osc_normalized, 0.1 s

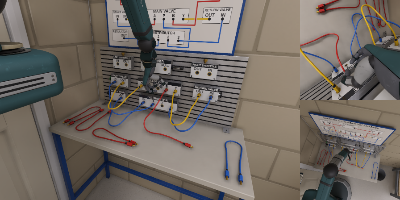R 645 -77 191, 44 -57 -69, -11 73 -68, 13, tips 18 27 107, 18 66 108, 6 44 74. Camera -59 -391 466, 81 43 -39, 47 -88 2

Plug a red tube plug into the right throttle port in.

[0.000, 0.000, 0.000, 0.000, 0.000, 0.000, 0.74, 0.000, 0.000, 0.000, 0.000, 0.000, 0.000, 0.000, 0.000, 0.000]
